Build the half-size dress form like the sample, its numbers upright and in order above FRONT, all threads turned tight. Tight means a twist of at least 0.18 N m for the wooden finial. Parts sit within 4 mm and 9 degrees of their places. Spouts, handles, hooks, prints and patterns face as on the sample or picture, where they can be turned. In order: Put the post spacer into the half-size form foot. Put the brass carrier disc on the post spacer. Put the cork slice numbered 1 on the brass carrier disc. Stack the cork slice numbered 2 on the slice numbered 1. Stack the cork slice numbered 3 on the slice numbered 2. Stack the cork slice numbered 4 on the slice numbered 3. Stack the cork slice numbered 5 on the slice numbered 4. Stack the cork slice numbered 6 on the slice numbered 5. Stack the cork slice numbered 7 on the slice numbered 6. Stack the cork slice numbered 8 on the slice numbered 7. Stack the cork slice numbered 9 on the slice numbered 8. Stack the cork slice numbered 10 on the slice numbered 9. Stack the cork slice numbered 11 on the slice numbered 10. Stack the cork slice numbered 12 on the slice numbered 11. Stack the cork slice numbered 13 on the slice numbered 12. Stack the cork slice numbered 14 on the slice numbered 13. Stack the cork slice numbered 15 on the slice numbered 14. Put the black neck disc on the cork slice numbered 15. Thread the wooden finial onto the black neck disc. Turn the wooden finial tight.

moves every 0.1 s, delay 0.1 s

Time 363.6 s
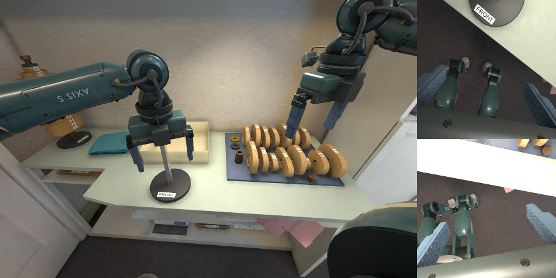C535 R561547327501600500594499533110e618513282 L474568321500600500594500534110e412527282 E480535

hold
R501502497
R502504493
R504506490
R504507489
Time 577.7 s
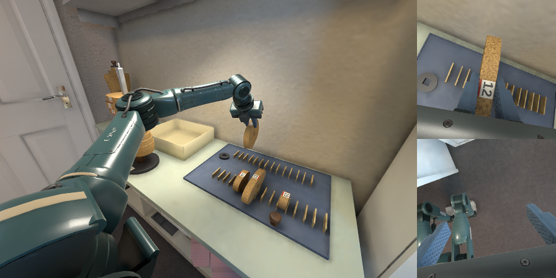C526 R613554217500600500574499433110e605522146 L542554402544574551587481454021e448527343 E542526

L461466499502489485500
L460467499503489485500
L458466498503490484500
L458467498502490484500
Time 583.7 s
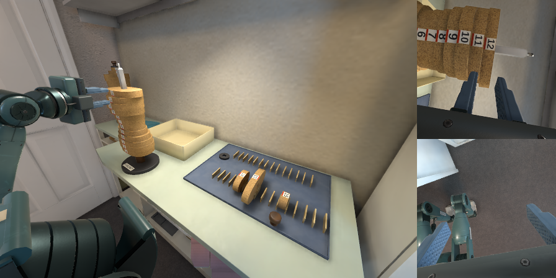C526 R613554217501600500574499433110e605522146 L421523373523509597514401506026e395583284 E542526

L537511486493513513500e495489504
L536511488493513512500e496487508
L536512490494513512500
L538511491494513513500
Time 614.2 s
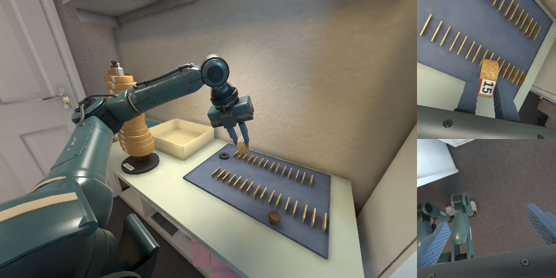C526 R613554217501600500574499433110e605522146 L524551354544588516587463468021e434530340 E542526

L459470513503489486500
L458470513502489486500
L458471513502490486500
L458470514503490485500
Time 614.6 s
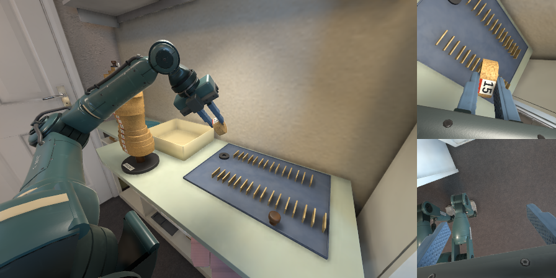C526 R613554217500600500574499433110e605522146 L503536360560574530580443481021e412539328 E542526

L457469514503490485500
L457469514503490485500
L458471515502490486500
L457470516502490486500
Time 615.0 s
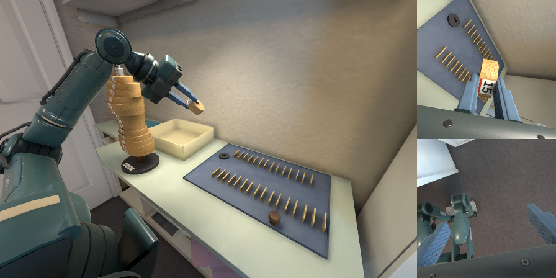C526 R613554217501600500574499433110e605522146 L486524365569560541569429489021e404545321 E542526

L456470516503490485500e491514487
L456471517503490485500e493514489
L456472518502490485500e495511492
L455473519502490485500
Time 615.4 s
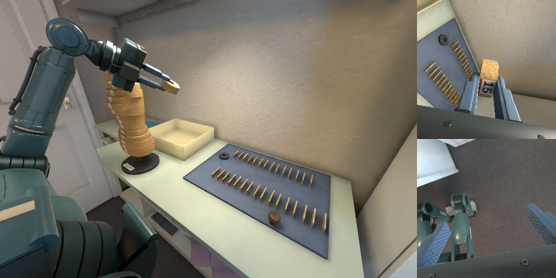C526 R613554217501600500574499433110e605523146 L464510373573540555550413496021e399552314 E542526

L455474521502489485500
L454475523502489485500
L454477524502490486500
L454480525502490486500
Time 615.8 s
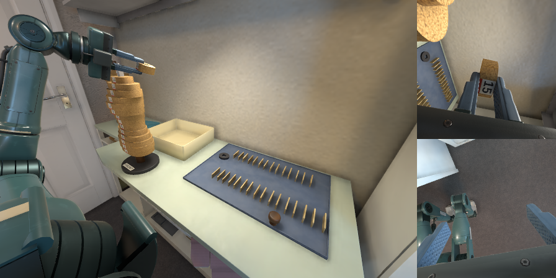C526 R613554217501600500574499433110e605522146 L446500382571524566532405499021e398553313 E542526

L454482527502490485500
L455486529502490486500e503500504
L458490530502490487500e504498507
L466493525501492489500
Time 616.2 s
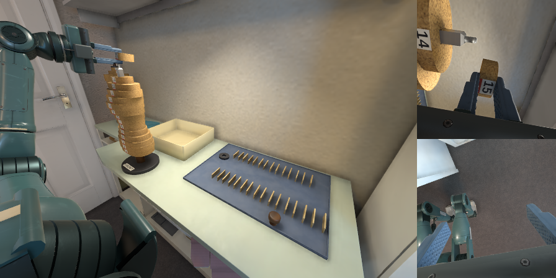C526 R613554217501600500574499433110e605523146 L424493395563505577509400500021e399553314 E542526

L478497516500494492500
L489499509500496495500
hold
hold
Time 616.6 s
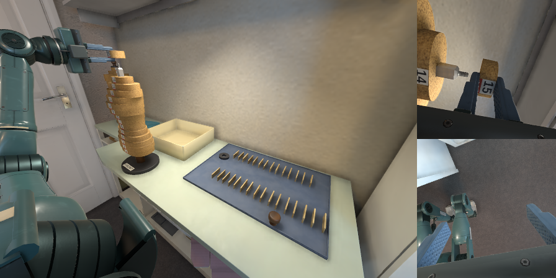C526 R613554217501600500574499433110e605522146 L417492400559500581500400500021e399553314 E542526

hold
hold
hold
L501500500
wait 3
L500505499
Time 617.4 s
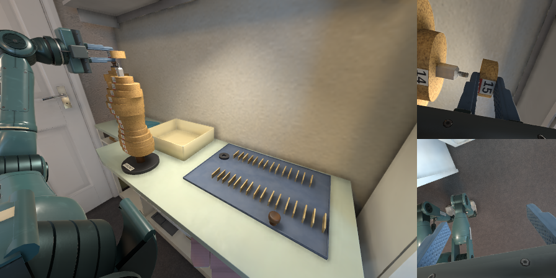C526 R613554217501600500574499433110e605522146 L418492400559500581501400500021e399553314 E542526

L500510499
L500513500
L500514500
L500514500
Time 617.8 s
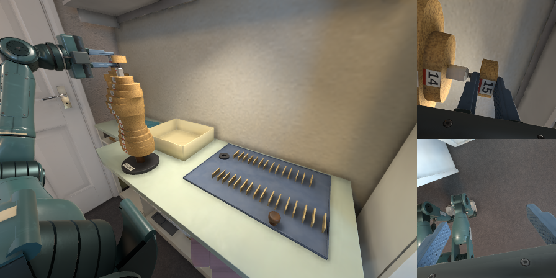C526 R613554217501600500574499433110e605522146 L418496400559500581501400500021e398555312 E542526

L500513500
L501512500
L500509500
L500505500
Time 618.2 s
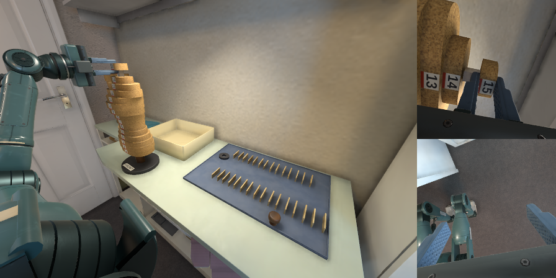C526 R613554217501600500574499433110e605522146 L418502400559500581501400500021e396559309 E542526

L500502500
hold
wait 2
L500500500500500500510
L500500500500500500505
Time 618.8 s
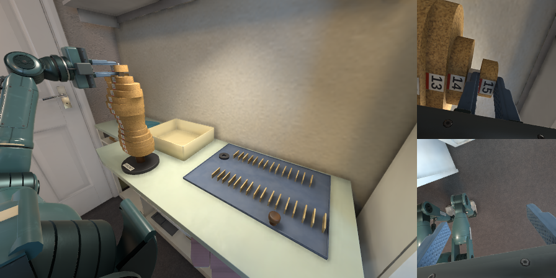C526 R613554217501600500574499433110e605522146 L418503400559500581501400500022e396560308 E542526

hold
L498500497
L495500493
L491501488
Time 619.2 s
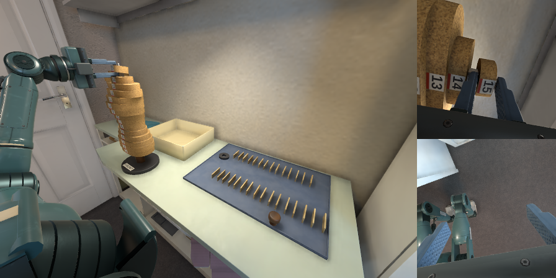C526 R613554217501600500574499433110e605522146 L417503399559500581501400500026e396560308 E542526

L489501484
L491502476499500499500
L497505468497500499500e497515487
L511511463492499498500
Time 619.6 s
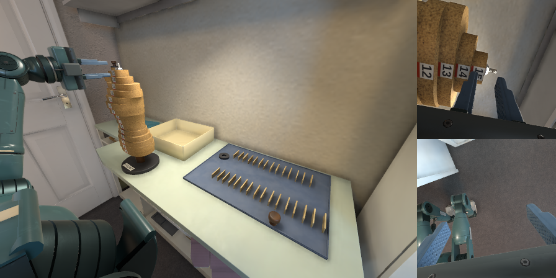C526 R613554217501600500574499433110e605522146 L413503392559500581500400500026e395563304 E542526

L526516462488499496536
L539521470485499495500
L545525480483500494500e497507486
L549528491482500494500e498502493
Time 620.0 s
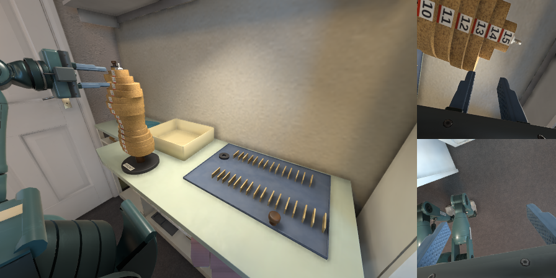C526 R613554217501600500574499433110e605522146 L426511376557512581493402519042e392570294 E542526

L549529498482499494500e498496498
L548529505483499494500e498491502
L547529510483499494500e499487508
L546531514483499495500e501484514
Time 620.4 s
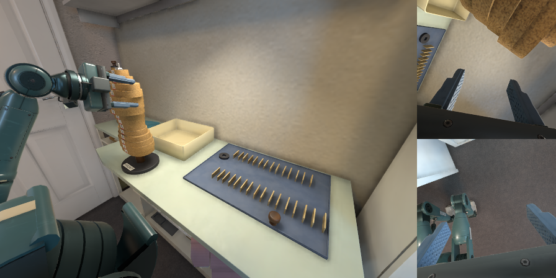C526 R613554217501600500574499433110e605522146 L447524376558527576484412544062e392567295 E542526

L544531516483499495500e503483518
L542531519483499495500e505482522
L541531521484499495500
L540531523485499495500
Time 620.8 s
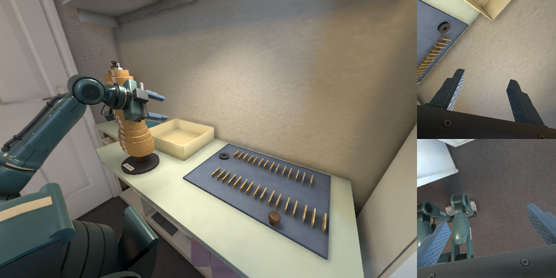C526 R613554217501600500574499433110e605522146 L467537384560542568477427565062e394558304 E542526

L539531524485498495500
L538531524485498495500
L537532525485499495500
L536533525486499495500
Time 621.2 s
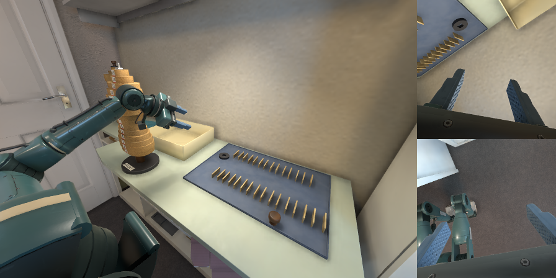C526 R613554217501600500574499433110e605522146 L482549393562551560471444577062e398552313 E542526

L535533524486498495500
L535535523486498495500
L534536523486499495500
L533537521486499495500e533490526
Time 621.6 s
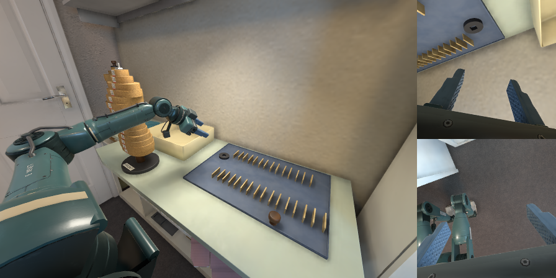C526 R613554217501600500574499433110e605522146 L500567405565559547466467588062e412544329 E542526

L532539518485498495500e535492525
L530540515485498495500e535498522
L527540511486498495500e533505519
L519530507490499496500e525507513
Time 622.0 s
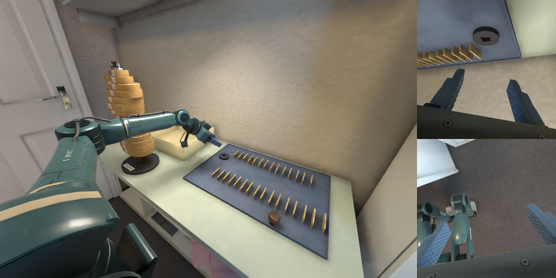C526 R613554217501600500574499433110e605523146 L514585412569564535462491592062e427543339 E542526

L511519503494499498500e515504507
L504509501497499499500
hold
hold
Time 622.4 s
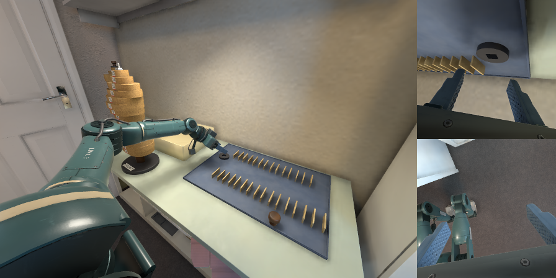C526 R613554217501600500574499433110e605523146 L518593413570564530461500592062e431544341 E542526

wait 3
L500500501
hold
L500500500
hold
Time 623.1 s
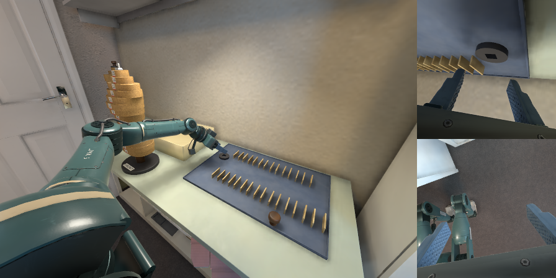C526 R613554217501600500574499433110e605523146 L518592414571564530461500592062e432544341 E542526

hold
L501506502
L503512503
L506518504
L507521504
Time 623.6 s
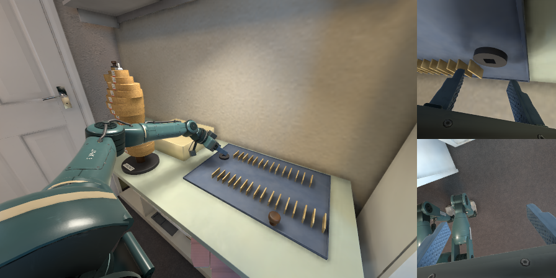C526 R613554217501600500574499433110e605523146 L519596415571564530461500592062e433545341 E542526

L507519504
L505514503
L503507501
hold
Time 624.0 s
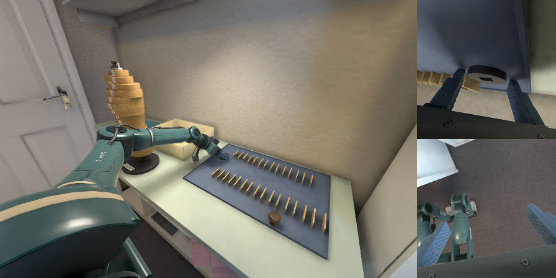C526 R613554217501600500574499433110e605523146 L521603416570564530461500592062e437549343 E542526

hold
L500500500500500500485
hold
hold
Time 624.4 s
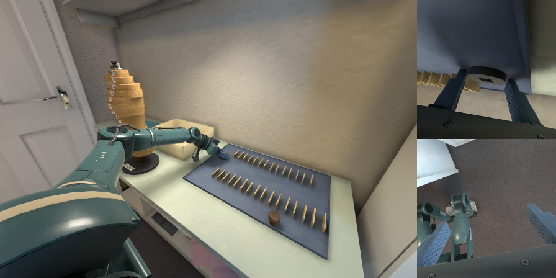C526 R613554217501600500574499433110e605523146 L521603416571564530461500592053e437549343 E542526

hold
L500499500
L500494500
L500488500
L500485500
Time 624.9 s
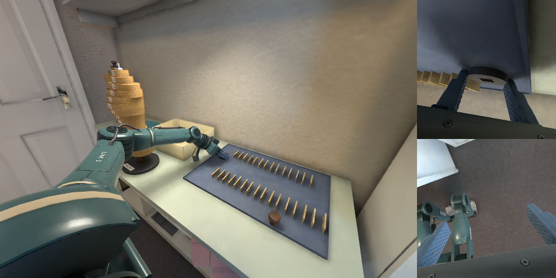C526 R613554217501600500574499433110e605522146 L522602416571564530461500592052e437549343 E542526

L500487500
L500492500
hold
hold
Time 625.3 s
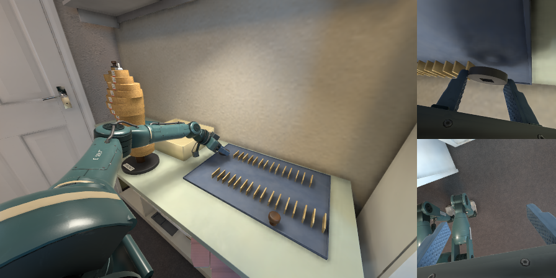C526 R613554217501600500574499433110e605523146 L522597416571564530461500592052e436547343 E542526

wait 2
R500499500 L500499500
R500495500e500496500 L500495500e501494500
R500490500e500491500 L500490500e501488500
R500486500e500486500 L500486500e501484500
R500483500e500482500 L500482500e500483500
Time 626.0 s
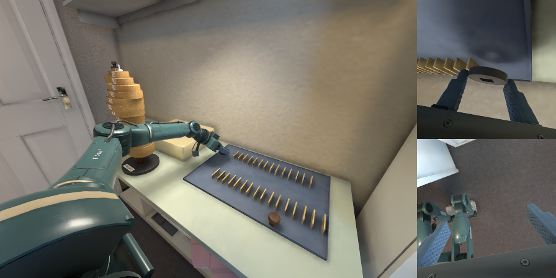C526 R613554217501600500574499433110e605522146 L521597416571564530461500592052e436546343 E542526

R500478500e500478500 L500477500e500480500
R500474500e499475500 L500474500e499477500
R500475500e499476500 L500475500e500477500
R500478500e500479500 L500479500e500479500
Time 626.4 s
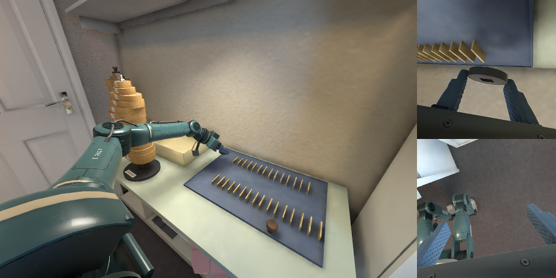C526 R613553217501600500574499433110e604521146 L522595416571564530461500592052e436546343 E542526

R500480500e500480500 L500480500e500479500
R500480500e500480500 L500480500e500479500
R500481500e500481500 L500481500e500481500
R500482500e500481500 L500481500e500481500
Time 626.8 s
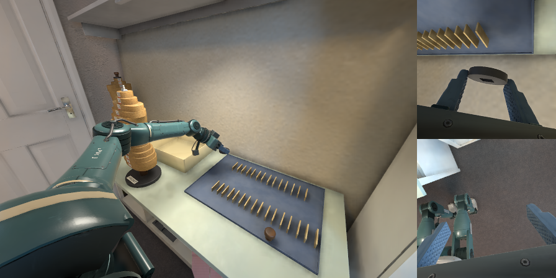C526 R613552217501600500574499433110e604521147 L521595416571564530461500592052e436545343 E542526

R500481500e500481500 L500481500e500481500
R500480500e500480500 L500480500e500481500
R500481500e500481500 L500481500e500481500
R500482500e500482500 L500482500e500481500
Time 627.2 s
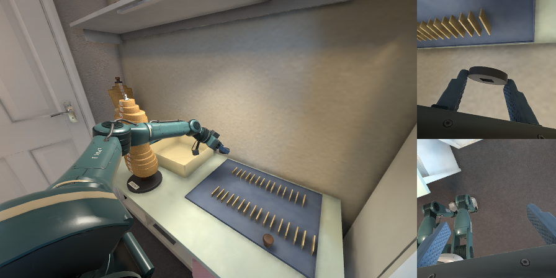C526 R613552217501600500574499433110e604521147 L522595416571564530461500592052e436546343 E542526

R500482500e500482500 L500482500e500482500
R500482500e500482500 L500482500e500482500
R500482500e500482500 L500482500e500482500
R500483500e500483500 L500483500e500482500
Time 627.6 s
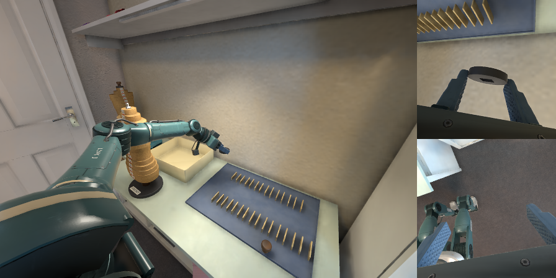C526 R613552217501600500574499433110e604520147 L521595416571564530461500592052e436544343 E542526

R500484500e500484500 L500483500e500483500
R500484500e500484500 L500484499e500484500
R500483500e500483500 L500483499e500484500
R500483500e500483500 L500483500e500483500
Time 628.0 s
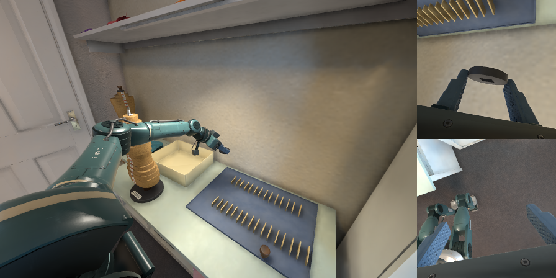C526 R613552217501600500574499433110e604520147 L522595416571564530461500592052e436544342 E542526

R500484500e500484499 L500484500e501484500
R500484500e500484499 L500484500e501484500
R500483500e500483500 L500483500e500483500
R500483500e500483500 L500483500e500483500
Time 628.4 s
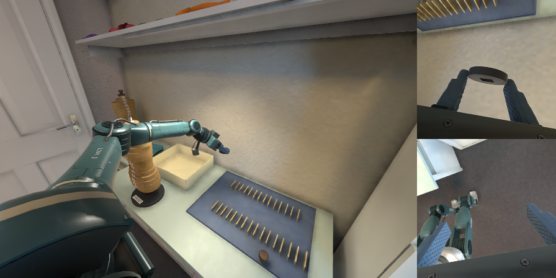C526 R613552217501600500574499433110e604520147 L521595416571564530461500592052e436544343 E542526

R500486500e501485499 L500485500e501484500
R500490500e502488499 L500490500e501486501
L500495500e500492500
R500499500 Le500498501
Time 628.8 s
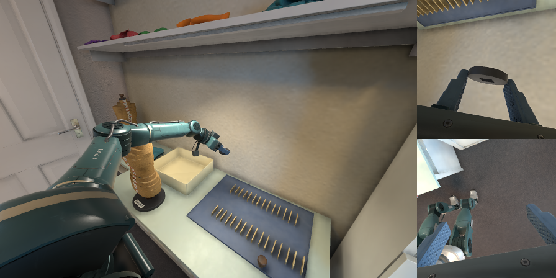C526 R613554217501600500574499433110e605522146 L522597416571564530461500592052e436546343 E542526

hold
hold
hold
hold
